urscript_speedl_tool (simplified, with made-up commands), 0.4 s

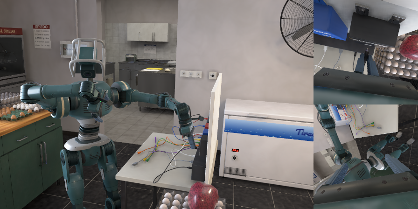R -256 359 1317, 18 62 76, -18 78 -60, 110. L 208 566 1371, 33 94 -8, -27 1 -96, 11. Base. Camera 771, 1 24 97, 100 -2 0

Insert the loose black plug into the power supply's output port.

right: speedl(in_tool([0.000, 0.000, 0.000, 0.00, 0.00, 0.00]), a=5)
right: rq_move(0)
left: speedl(in_tool([0.024, -0.001, 0.008, 0.01, 0.03, -0.02]), a=5)
left: rq_move(254)
set_base([0.000, 0.000, 0.000])
